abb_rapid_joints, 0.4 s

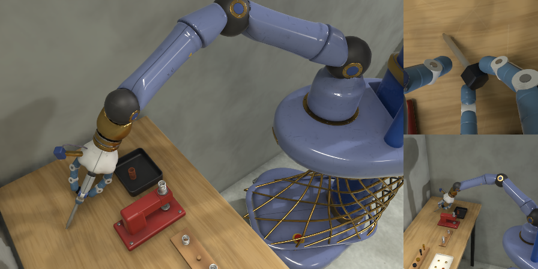R joints 10 63 51 68 117 -39 -31, 754 208 62, 50 21 -84, -9 -95 -29, 33, tips 0 -31 147, 20 8 150, -20 8 151. Torso joints 473. Camera 526 709 771, -8 -67 -74, -99 12 0
MoveAbsJ [9.7,63.4,50.8,67.5,116.8,-38.7,-30.9], vmax, fine, tool0;
g_MoveTo 33.2;
Set_thumb [0.0,-31.0,146.6];
Set_index [19.9,7.6,150.3];
Set_middle [-20.0,8.1,150.6];
Set_torso [473.0];

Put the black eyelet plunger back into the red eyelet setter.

MoveAbsJ [8.1,65.0,52.8,62.5,115.1,-43.4,-46.4], vmax, fine, tool0;
g_MoveTo 18.3;
Set_thumb [0.0,-31.1,146.6];
Set_index [5.6,5.3,145.5];
Set_middle [-5.5,5.1,145.7];
